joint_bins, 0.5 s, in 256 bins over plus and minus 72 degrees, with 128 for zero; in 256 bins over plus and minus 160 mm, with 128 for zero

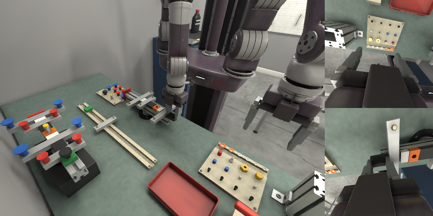R joints -44 27 32 105 1 17 43, 299 48 84, -1 0 -100, 1 -100 0, 39. L joints 35 6 25 113 0 36 -34, 321 371 219, 0 1 -100, 0 -100 -1, 94. Torso joints 740. Base. Camera 710 333 501, -60 -51 -61, -66 75 3

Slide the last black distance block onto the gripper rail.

131 126 129 131 128 126 125 78 128 128 128 128 128 128 128 255 128 128 128 128
